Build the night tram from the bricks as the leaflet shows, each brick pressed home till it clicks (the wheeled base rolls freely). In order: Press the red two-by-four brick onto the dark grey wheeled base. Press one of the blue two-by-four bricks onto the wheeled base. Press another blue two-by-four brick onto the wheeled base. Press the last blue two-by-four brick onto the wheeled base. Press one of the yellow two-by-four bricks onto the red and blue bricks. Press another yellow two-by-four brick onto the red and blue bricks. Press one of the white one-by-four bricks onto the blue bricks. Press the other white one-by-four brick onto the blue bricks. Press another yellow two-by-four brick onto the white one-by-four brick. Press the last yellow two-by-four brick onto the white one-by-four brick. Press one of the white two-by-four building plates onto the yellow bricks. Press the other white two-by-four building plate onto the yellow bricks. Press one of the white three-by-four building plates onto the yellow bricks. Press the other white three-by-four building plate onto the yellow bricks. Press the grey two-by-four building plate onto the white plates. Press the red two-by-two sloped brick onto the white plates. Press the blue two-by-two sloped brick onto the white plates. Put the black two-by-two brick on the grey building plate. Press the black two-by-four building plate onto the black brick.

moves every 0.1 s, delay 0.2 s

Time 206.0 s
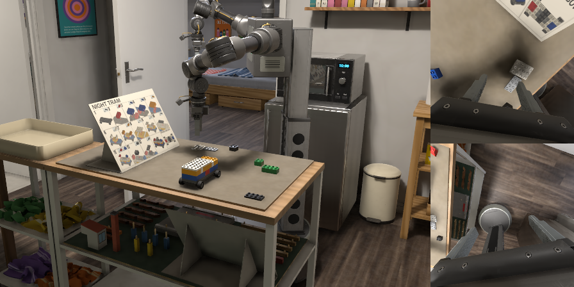C517 R477574869500600500498500600110e487494929 L482633727500600500512500599071e506539677

L498524529500513500500
L499527525500511500500
L499525518500508500500
L500519509
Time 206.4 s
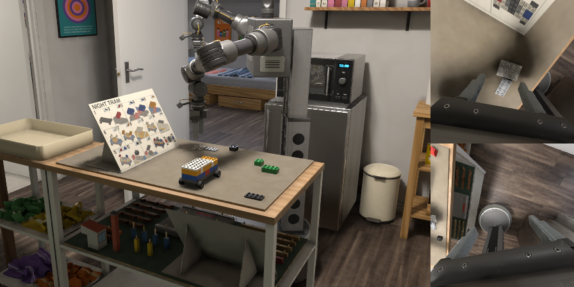C517 R477574869500600500498500600110e487494929 L482641738500600500529500596072e497544685

L500512503
L500505500
hold
hold
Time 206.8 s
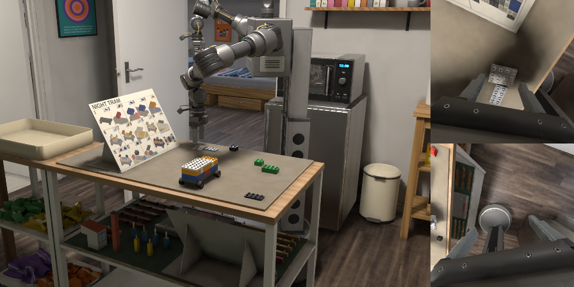C517 R477574869500600500498500600110e487494929 L482648742501600500534500594072e494550690

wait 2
L500503500500501501500
L500506500
L501510500
L501512500
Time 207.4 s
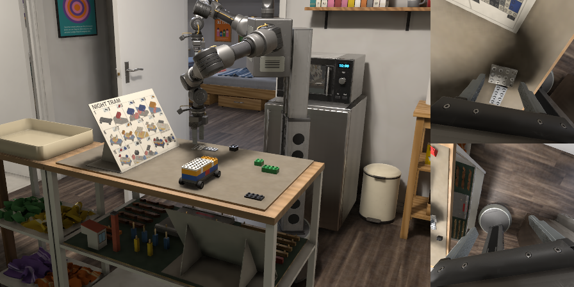C517 R477574869500600500498500600110e487494929 L482648742500600500534500594072e494551690

L501512500
L500509500
L500506500
hold
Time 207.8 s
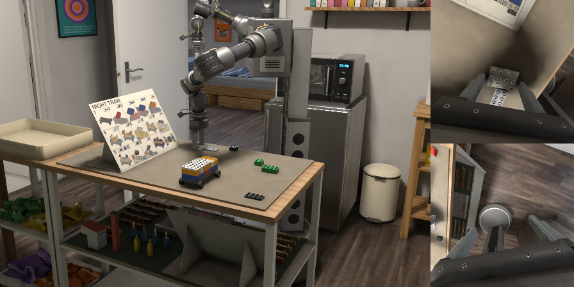C517 R477574869500600500498500600110e487494929 L482653742500600500535500594072e495554690

L500501500
hold
L500500500501500500474
hold
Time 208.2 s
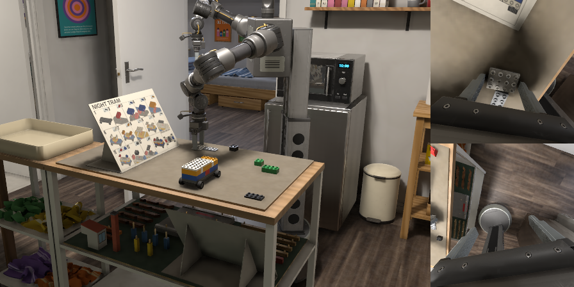C517 R477574869500600500498500600110e487494929 L482654742500600500535500594072e495555690

L500500500
hold
hold
hold
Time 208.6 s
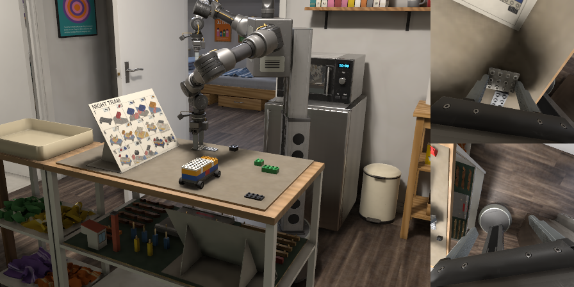C517 R477574869500600500498500600110e487494929 L482654742500600501535500594057e495555690

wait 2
L500495500
L500488500e497489500
L501475499
L501465497499499500500
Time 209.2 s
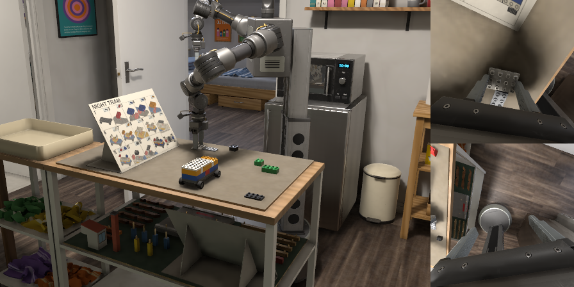C517 R477574869500600500498500600110e487494929 L482653742499600501535500594056e495554690

L502460490500495499500
L504462481500491499500
L505472469500486499500
L507483459500482500500
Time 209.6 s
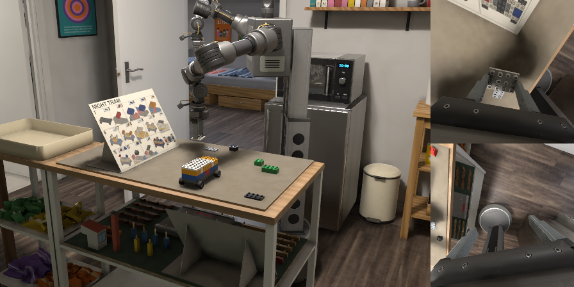C517 R477574869500600500498500600110e487494929 L482639739500600501531500595056e495546687

L508493448500476500500
L509497440500472500500
L509500435500470500500
L510500433500470500500e551492475
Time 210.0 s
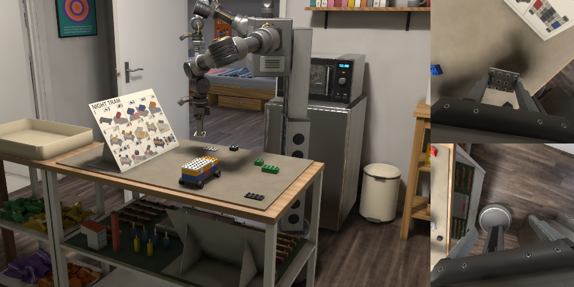C517 R477574869500600500498500600110e487494929 L485633721500600501503499600056e509539675

L510500433499469500500
L510500434499469500500
L510500433500469500500
L510500433500470500500
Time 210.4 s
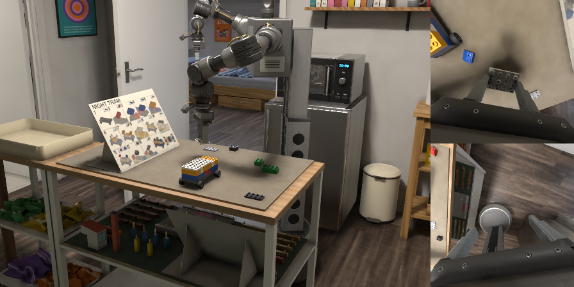C517 R477574869500600500498500600110e487494929 L488633695500600500461499592056e529537663

L510500438500472500500
L509500443499474500500
L507500452499478500500
L505500463499483500500
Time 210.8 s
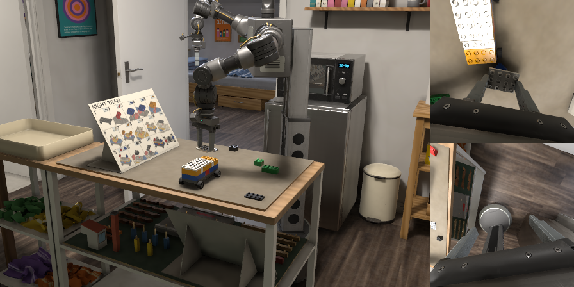C517 R477574869500600500498500600110e487494929 L492633669500600501427499569056e544536659

L503500475499488500500
L502500485499493500500
L501500493500497500500
L501500498500499500500
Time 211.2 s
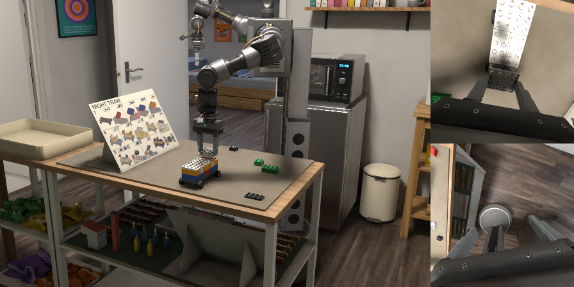C517 R477574869500600500498500600110e487494929 L493633655500600500414500551056e547536659

hold
hold
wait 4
L499502500
L499505499
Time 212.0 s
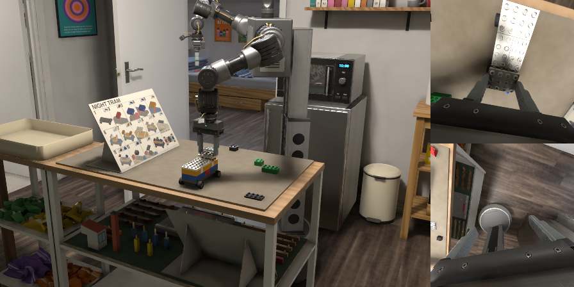C517 R477574869500600500498500600110e487494929 L494633654500600500413500549056e548536658

L499506499
L499505499
L498503500
L499502500
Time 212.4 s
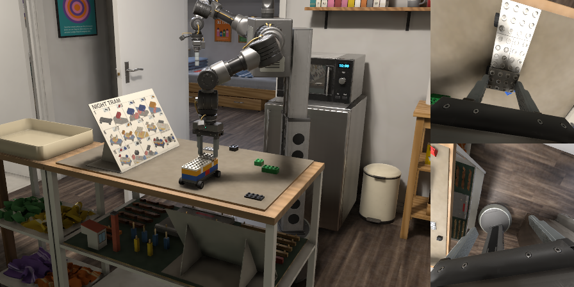C517 R477574869500600500498500600110e487494929 L493636653500600500413500549056e546537659

L501501499
L502501499
hold
L501502500
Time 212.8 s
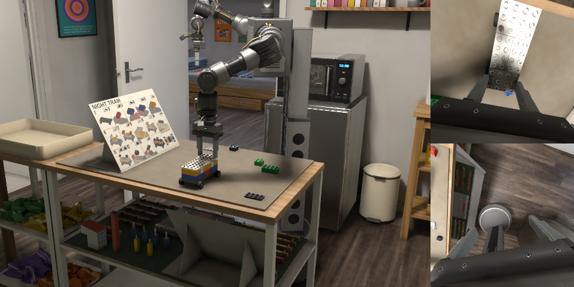C517 R477574869500600500498500600110e487494929 L493636653499600500413499549056e546537659

L500505500
L500508500
L500513500
L500518499
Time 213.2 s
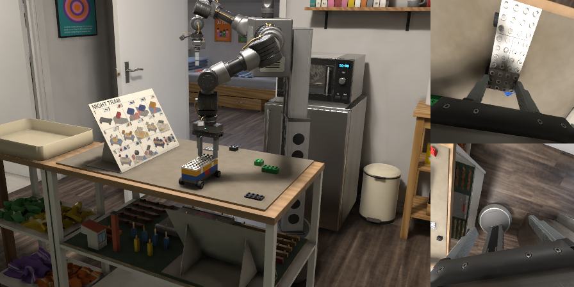C517 R477574870500600500498500600110e487494929 L493636653499600500413499549056e546537659

L500517499
L499514498
L499509498
L499505498
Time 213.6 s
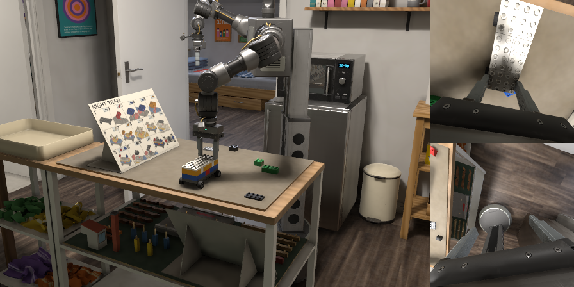C517 R478574870500600500498500600110e487494928 L493637654499600499413500549057e545537659

L500502498
L500499499
hold
hold
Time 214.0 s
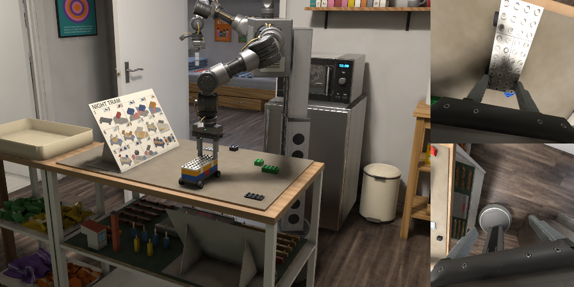C517 R477574869500600500498500600110e487494929 L493637653500600500413500549056e546537659

L500499501500500500510
L500499501500500500507
hold
hold
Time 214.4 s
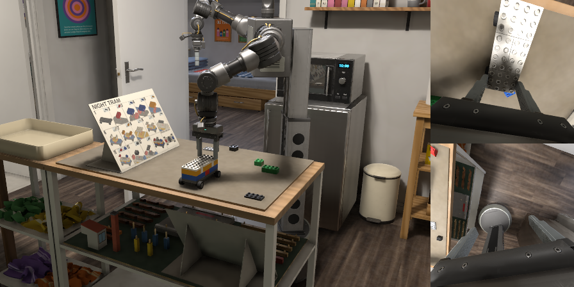C517 R477574869500600500498500600110e487494929 L493637653500600500413500549065e546537659

hold
L500497500
L500494500
L500489501
L500486502500501500477
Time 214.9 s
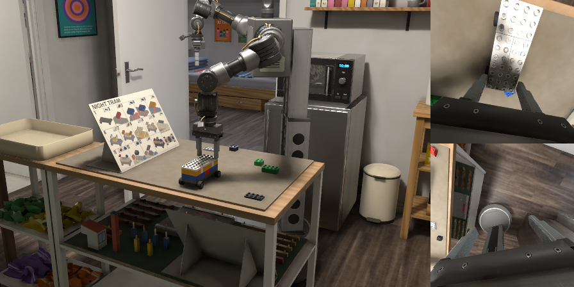C517 R477574869500600500498500600110e487494929 L493636653500600500413500549063e546537659

L500488508500504500500
L500493516500508500500
L501498526500514500500
L501500535500519500500
